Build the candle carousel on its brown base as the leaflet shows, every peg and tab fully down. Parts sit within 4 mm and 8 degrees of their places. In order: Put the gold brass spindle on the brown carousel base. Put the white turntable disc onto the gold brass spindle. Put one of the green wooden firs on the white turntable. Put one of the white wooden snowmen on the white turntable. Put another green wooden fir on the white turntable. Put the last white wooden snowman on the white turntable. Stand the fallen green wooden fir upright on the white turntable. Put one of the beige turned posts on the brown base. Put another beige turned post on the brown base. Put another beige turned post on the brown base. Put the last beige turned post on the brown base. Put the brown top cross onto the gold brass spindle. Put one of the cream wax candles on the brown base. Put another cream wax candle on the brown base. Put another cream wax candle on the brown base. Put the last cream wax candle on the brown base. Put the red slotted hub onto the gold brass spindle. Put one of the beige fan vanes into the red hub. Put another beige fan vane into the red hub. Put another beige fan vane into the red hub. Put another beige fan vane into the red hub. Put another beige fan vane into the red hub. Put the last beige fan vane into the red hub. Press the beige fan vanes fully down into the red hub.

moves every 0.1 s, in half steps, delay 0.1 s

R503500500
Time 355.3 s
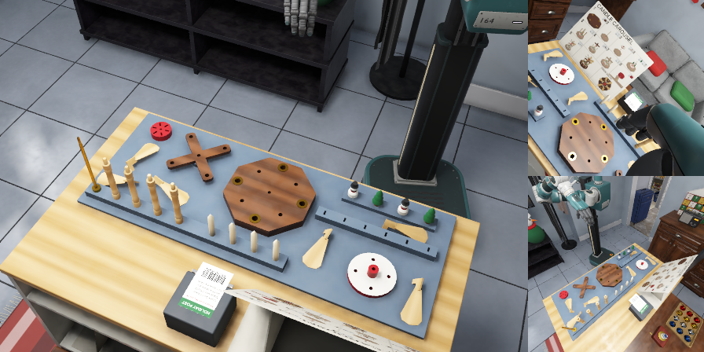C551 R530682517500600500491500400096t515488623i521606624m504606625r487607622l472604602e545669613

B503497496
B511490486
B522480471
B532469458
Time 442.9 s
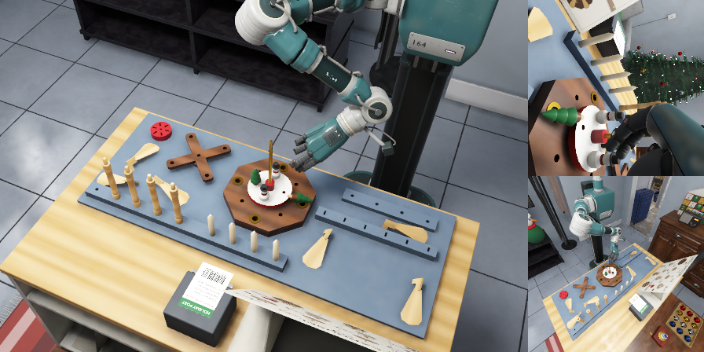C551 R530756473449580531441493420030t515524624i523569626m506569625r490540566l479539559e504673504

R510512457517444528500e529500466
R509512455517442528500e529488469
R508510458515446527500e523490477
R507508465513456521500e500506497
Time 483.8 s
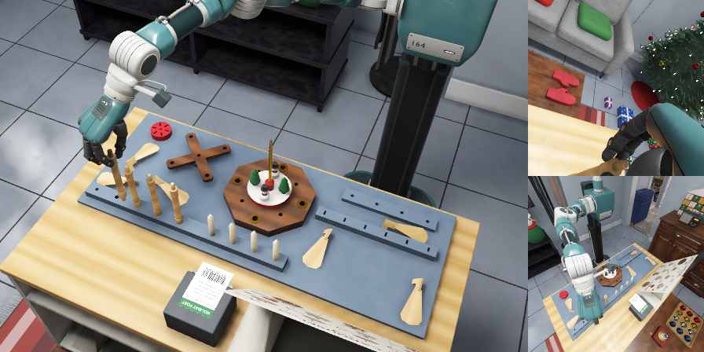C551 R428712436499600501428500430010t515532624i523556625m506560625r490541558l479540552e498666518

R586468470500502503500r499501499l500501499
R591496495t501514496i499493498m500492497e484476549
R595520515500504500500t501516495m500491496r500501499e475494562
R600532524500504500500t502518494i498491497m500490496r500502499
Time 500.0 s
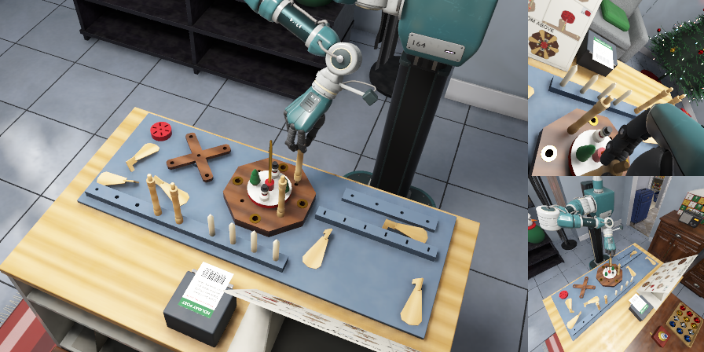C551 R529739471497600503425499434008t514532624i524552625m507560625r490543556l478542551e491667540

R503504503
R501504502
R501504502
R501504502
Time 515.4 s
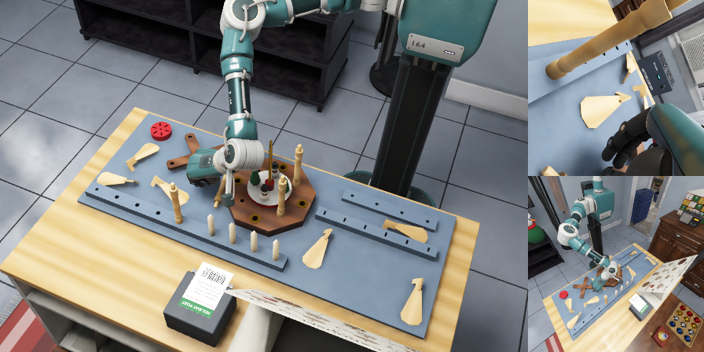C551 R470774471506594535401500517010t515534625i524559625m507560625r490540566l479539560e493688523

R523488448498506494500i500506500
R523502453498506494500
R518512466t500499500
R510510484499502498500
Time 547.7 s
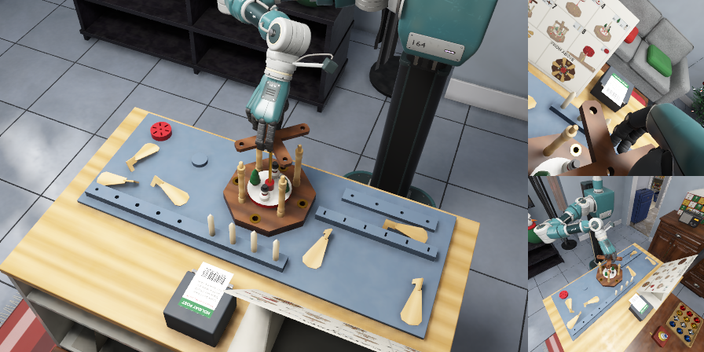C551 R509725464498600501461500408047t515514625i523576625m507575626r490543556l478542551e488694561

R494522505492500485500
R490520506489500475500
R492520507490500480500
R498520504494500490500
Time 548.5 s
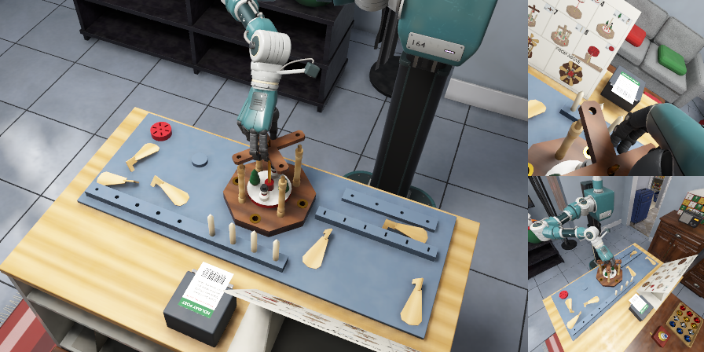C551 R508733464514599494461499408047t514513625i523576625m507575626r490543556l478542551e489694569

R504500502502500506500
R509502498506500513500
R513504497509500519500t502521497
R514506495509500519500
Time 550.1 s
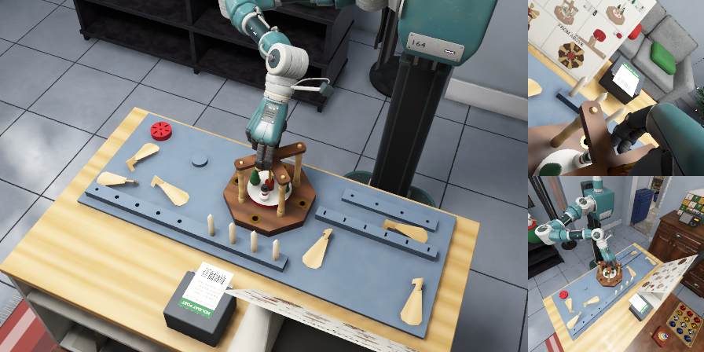C551 R509741464498600501461500408047t515513625i523576625m507575626r490543556l478542551e489698563

R503510500
R503510500
R504510502t503521497
R503498500
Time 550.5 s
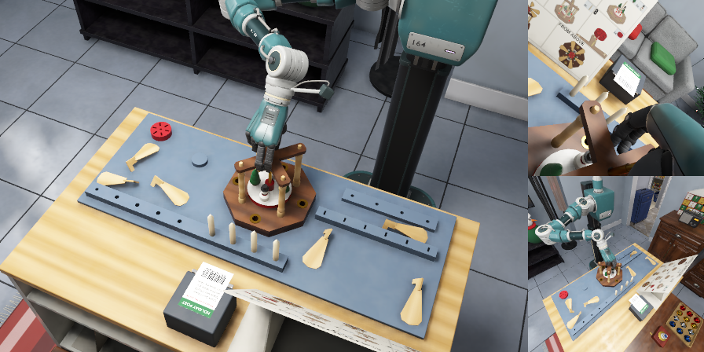C551 R509742464497600500461499408047t514513625i523576625m507575626r490543556l478542551e489698562

hold
hold
hold
hold
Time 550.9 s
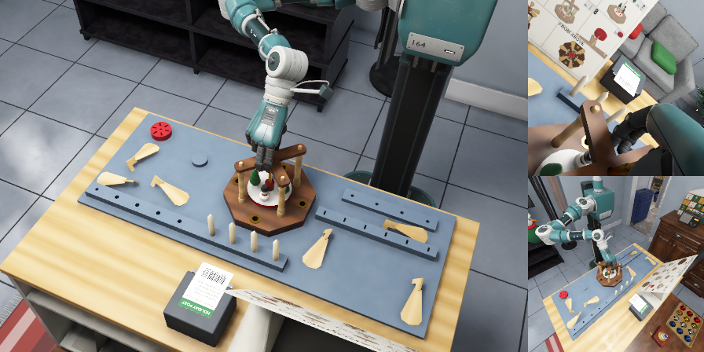C551 R509742464498600501461500408047t516513625i523576625m507575626r490543556l478542551e489699562

hold
Rt501517498i501493499m499492498
R503500503t500507499i500497499m499497499
Rt500499500i500501500m500501500
Rt500499500i500501500m500501500
Rt500498500i500502500m500502500
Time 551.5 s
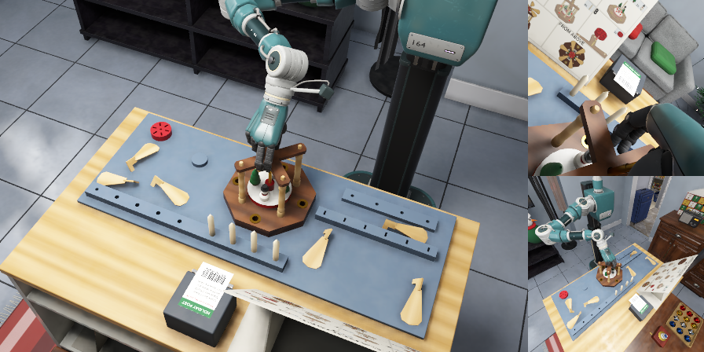C551 R509742464498600501461500408049t515512624i523577625m507575626r490543556l478542551e489698563

Rt500498500i500502500m500502500
Rt500496500i500506500m500506500r500500501l500500501
Rt500494500i500508500m500510500r500500503l500499503
Rt500497500i501506500m499507500r500499504l501497504
Rt500501500r500498507l500499504
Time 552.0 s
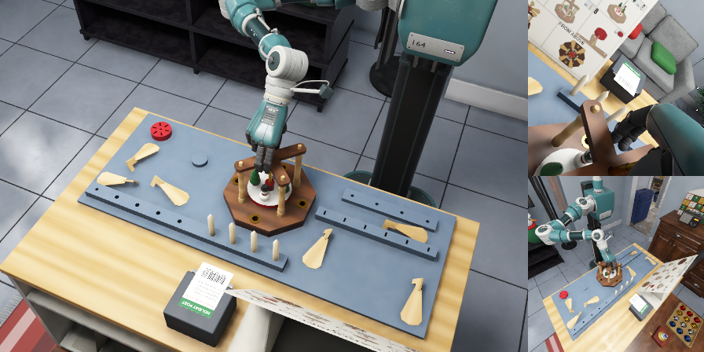C551 R509742464498600501461500408060t515507625i523583625m507582626r490542557l478541552e489698563

R503496500t500502500r500499504l500499502
R503478500r499501504l500500502
R503454500r500500502
R504440502r500500502l501500502
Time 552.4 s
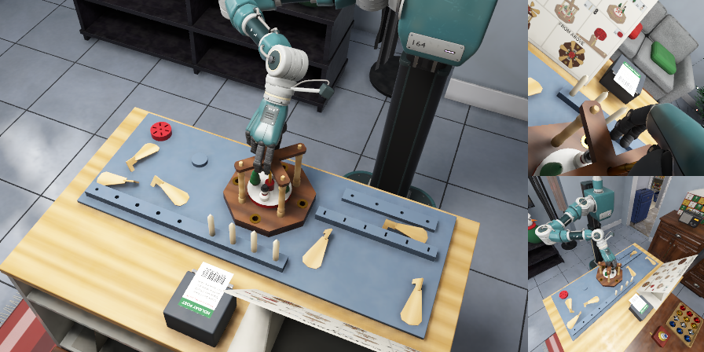C551 R509740464498600501461500408063t515508625i524586625m506586626r490541563l478539556e489698562

R504438502
R503438500r500499501l500500502
R500440497500498497500r500499501l500500502
R477458483500488494500
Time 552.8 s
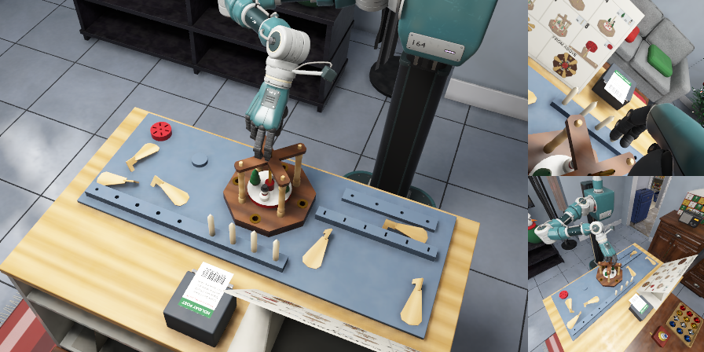C551 R509728464497600501461500408063t515508625i524586625m506586626r490541565l479539558e488696561

R451480466498478491500
R430500450498468489500
R417514442498462486500
R416532438497460484500
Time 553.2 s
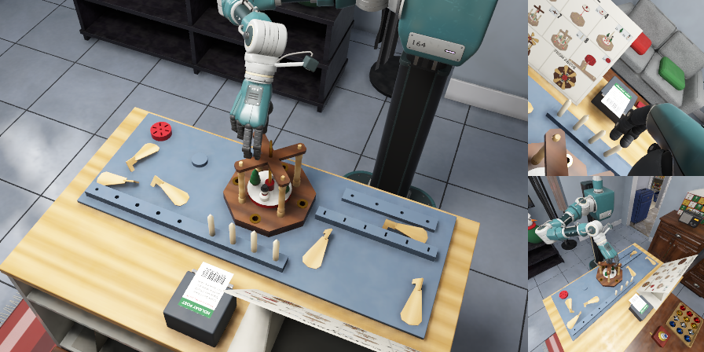C551 R500723457503600500475501403063t515508625i524586625m506586626r490540566l479539559e488695558

R422548441497462484500
R428566446499464487500
R435576453501468489500
R445576458499472490500
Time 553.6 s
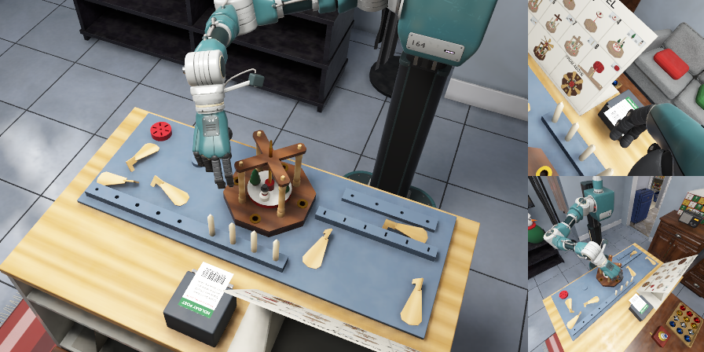C551 R482732444514599501502501400063t515508625i524586625m506586626r490540566l479539559e489701545

R449572463501476492500
R460562469500478494500
R469550477500482494500
R476538481500486497500
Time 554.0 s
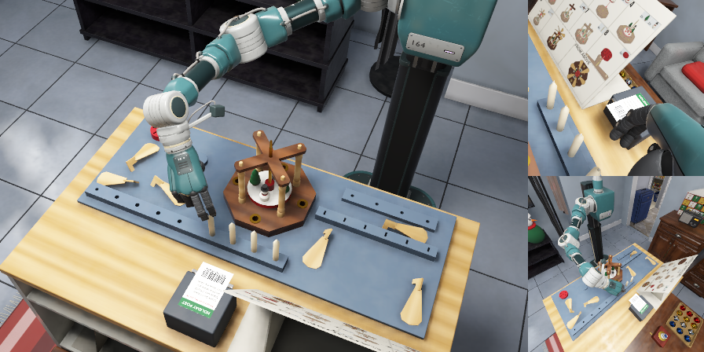C551 R471747436521598505520500402063t515508625i524586625m506586626r490540566l479539559e495706526

R486524491502492499500
hold
hold
R503498503498500501500
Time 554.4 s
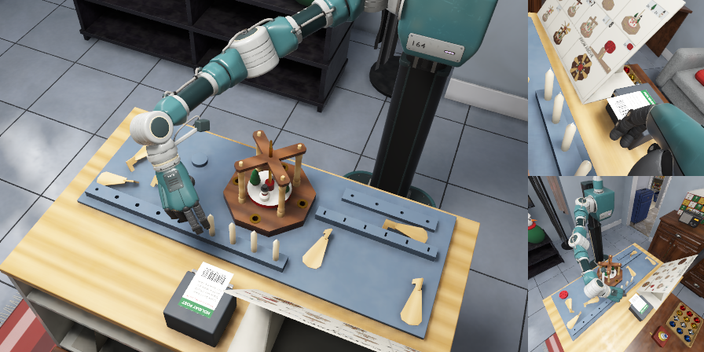C551 R467753433523597507527500404063t515508625i524586625m506586626r490540566l479539559e500704513

R504498502
hold
hold
hold
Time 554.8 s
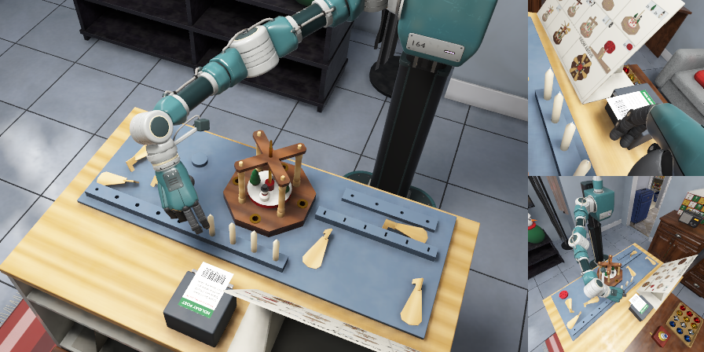C551 R467753433523597506527500404063t515508625i524586625m506586626r490540566l479539559e500704513

hold
hold
R505498506
hold
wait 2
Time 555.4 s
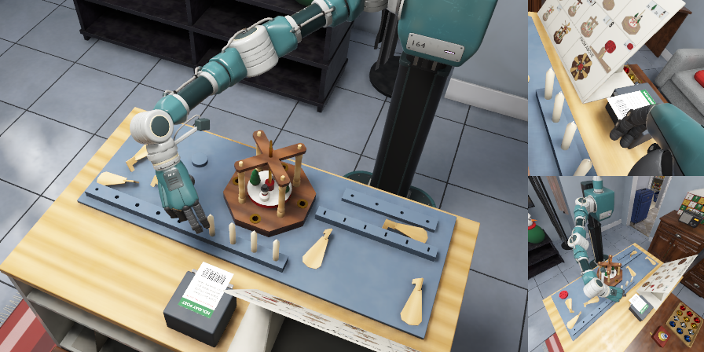C551 R467753433523597506527500404063t515508625i524586625m506586626r490540566l479539559e500704514

R520514504t500504500i500495500m500495500
R532532506t500510500i500490500m500490500
R533544511501500502500t500511500i500488500m500488500e494530529
R526544509t500511500i500488500m500487500e499522520
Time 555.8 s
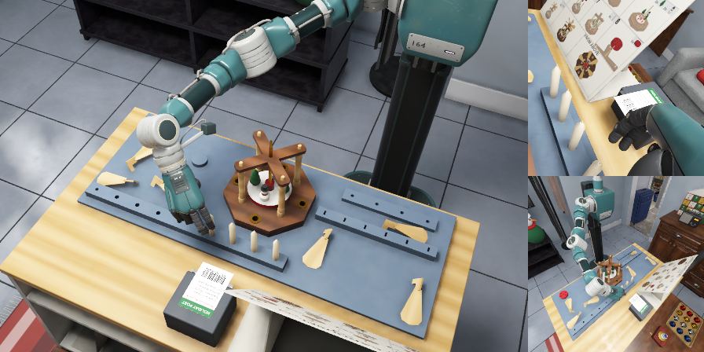C551 R470758434523597506527500404050t515514625i524579625m506579626r490540566l479539559e499707518

R518528505t500510500i500493500m500494500
Rt500508500i500495500m500494500
R504498502t500503500i500496500
Ri500498500m500497499
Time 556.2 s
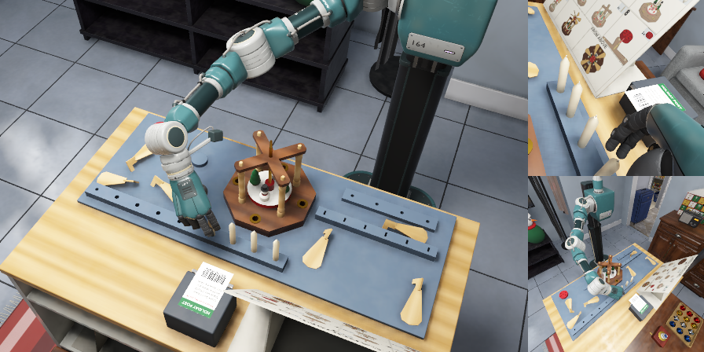C551 R473763435522597507527500404029t515525625i524569625m506569626r490540566l479539559e498711521

Rt500507498i499495499m500495498r500500499l500500499
Rt500502500i500499500m500499500r500500501l500500501
R503498500
Rr500500501
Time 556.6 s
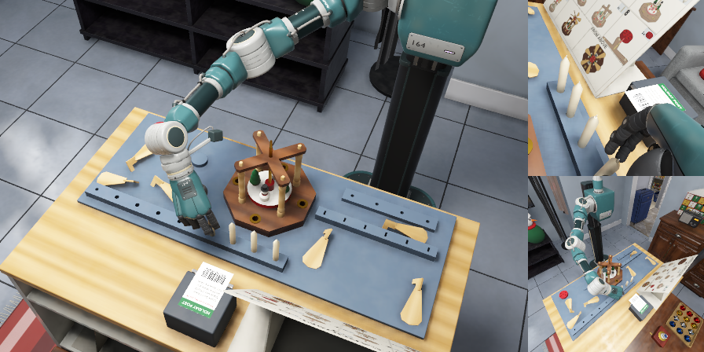C551 R473763435522597507527500404022t515528624i524566625m506565625r490540566l478539559e498711521

hold
hold
Rt500506500i500495500m500494500
hold
Rt500506500i500495500m500494500
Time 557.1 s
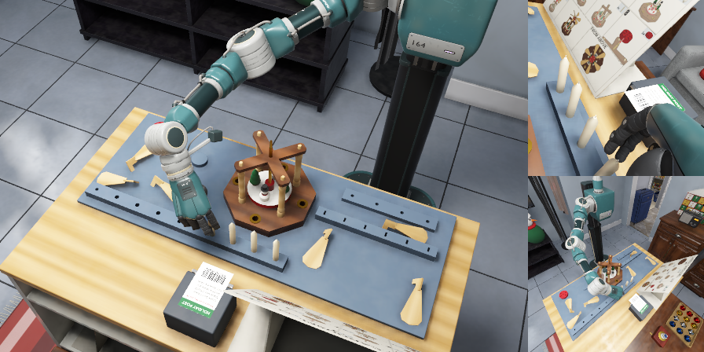C551 R473763434522597507527500404019t515529625i524564626m506564626r490540567l478539560e498711521

Rt500506500i500495500m500494500
Rt500505500i500495500m500494500
Rt500505500i500494500m500494500
Rt500502499i500499499m500498499
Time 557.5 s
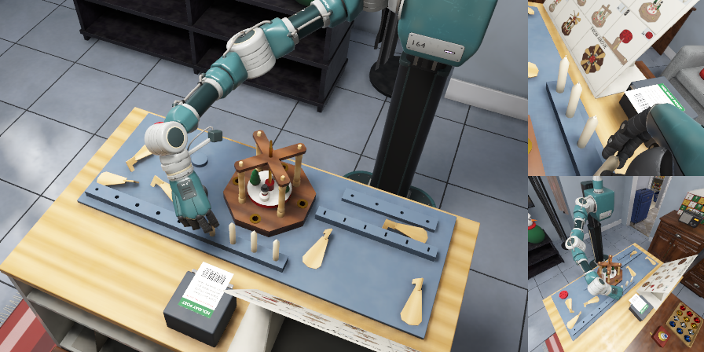C551 R473763434522597507527500404008t515535625i524559626m506557626r490540567l478539560e498711521

Rt500508497i499497499m500497498r500500499l501500499
Rt501514495i498495498m500495497r500500497l501500497
Rt501516494i498493497m500493496
R504486502t501515495r500500497l501500497
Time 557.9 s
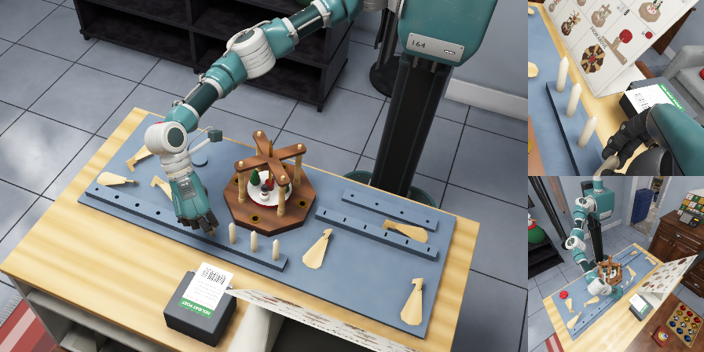C551 R473763434522597507527500404006t515536624i524558626m506557626r490540565l479539558e498710521

R503464503r500500497l501500498
R505444503500496500500i499493498m499492496r500500497l500500498
R512436505500486500500r500500497l500500498
R522426507500468500500
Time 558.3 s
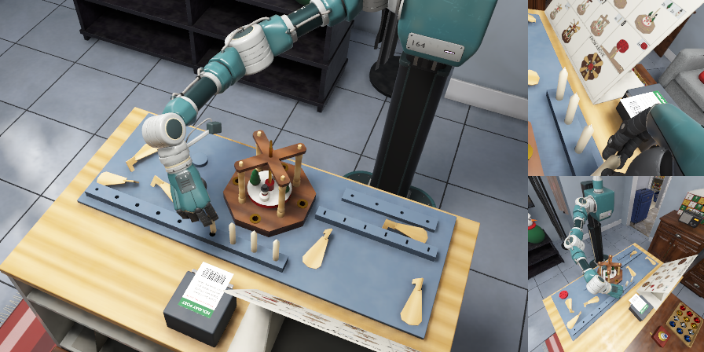C551 R473755435522597507529500404006t515537624i524558625m506557626r490540561l479539555e497708521

R532410509499450498500r500500497l500501498
R539398511499438498500
R543392516499432498500
R547394517500430500500i498492497m500494497r500501498l500501498
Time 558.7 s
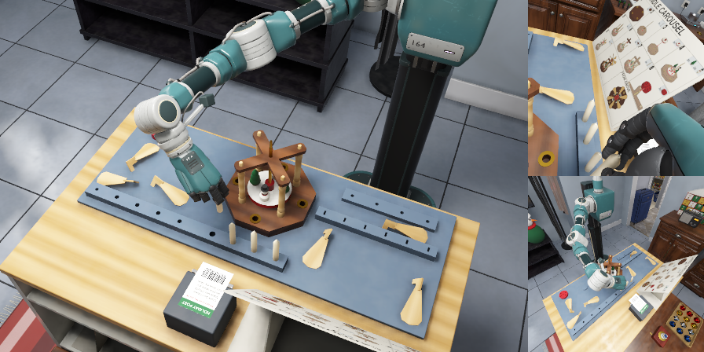C551 R478737436518597513561499421005t515537624i524558626m506556625r491540558l479540553e499700514

R554404519500430500500
R559422522500434500500
R561444524500440500500r499501499l500501499
R562458525500444500500
